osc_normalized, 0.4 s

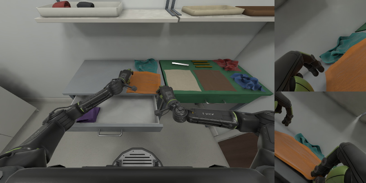R 502 -148 797, 66 15 -74, 72 15 68, 0, tips 13 40 125, 24 49 125, 6 52 126, -10 43 56, -22 42 51. L 633 53 806, 57 -15 -81, -78 22 -59, 56, tips 15 -11 124, 24 -82 125, 6 -82 125, -10 -40 66, -22 -39 59. Base. Head 0 50. Camera 98 -1 1281, 64 0 -77, 0 -100 0

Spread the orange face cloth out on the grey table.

[0.003, -0.003, -0.001, 0.001, 0.001, 0.031, 1.00, 0.000, 0.000, 0.000, 0.000, 0.000, 0.000, 0.000, 0.000, 0.000, 0.000, 0.000, 0.000, 0.000, 0.000, 0.000, -0.045, 0.070, -0.002, 0.000, 0.000, 0.000, -0.32, 0.000, 0.000, 0.000, 0.000, 0.000, 0.000, 0.000, 0.000, 0.000, 0.000, 0.000, 0.000, 0.000, 0.000, 0.000, 0.000, 0.000, 0.000, 0.000, 0.000]
